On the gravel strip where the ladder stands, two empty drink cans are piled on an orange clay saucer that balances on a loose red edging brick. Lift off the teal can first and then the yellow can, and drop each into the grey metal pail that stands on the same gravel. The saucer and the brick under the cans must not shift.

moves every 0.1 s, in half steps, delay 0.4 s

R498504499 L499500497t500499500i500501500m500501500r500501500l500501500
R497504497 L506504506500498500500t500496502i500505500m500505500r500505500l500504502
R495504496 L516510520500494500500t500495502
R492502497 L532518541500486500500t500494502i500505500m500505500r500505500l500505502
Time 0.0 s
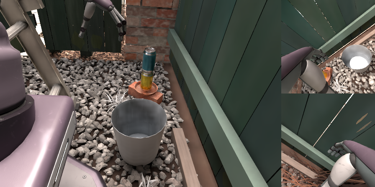C537 R548562217500600500600500506114t515476637i521609641m504609641r487610636l472611618e477428203 L471562411500600500400500494114t515524637i521391641m504391641r487390636l472389618e443436354

L546524563500476500500t500497501i500501500m500501500r500504500
L556528575500466500500t500490503i500506501m500503500
R499504497 L561530579501458498500t500499500i500501500m500501500
R501504498 L562528577503454499500t500492502i500505500m500503500
R501504498 L559528574503454499500t500485502i500508500m500505500
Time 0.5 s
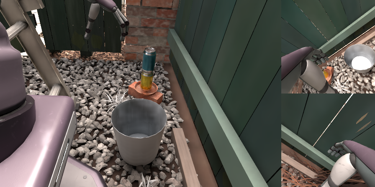C537 R547562217500600500600500505114t515476637i521609641m504609641r487610636l472611618e478428203 L475564415500600500401500489106t515518640i521397641m504396640r488396636l472395621e444437356

R503504499 L558526571503454499500t500499500i500502500m500502500
L555526568502454501500t500510497i500496500m500499500
L553526567502454501500t500513497
L553524567502454501500
L553526567503454499500
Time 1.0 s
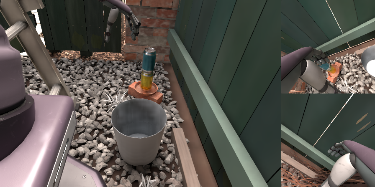C537 R547562217500600500600500506114t515476637i521609641m504609641r487610636l472611618e477428203 L487570431500600499408500461086t515504643i521405641m504401640r488398636l472396621e448444365

L555526568503454499500
R499504497 L556528570503454499500
L560530576502454501500
L565532582502454501500
L571532588504456501500
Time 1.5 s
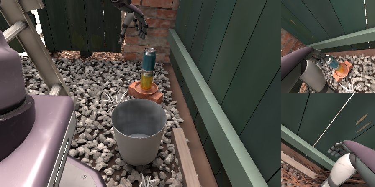C537 R547562217500600500600500506114t515476637i521609641m504609641r487610636l472611618e477428203 L499576445500600499426499433102t515517640i521399641m504399640r488398636l472396621e457450371

L571528586504466501500
L568524579504478501500
L554520563
L537516545
L522510527
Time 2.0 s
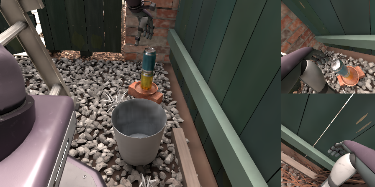C537 R548562217500600500600500506114t515476637i521609641m504609641r487610636l472611618e477428203 L511583462500600499452499412103t515517640i521399641m504399640r488398636l472396621e480463373

hold
hold
hold
hold
hold
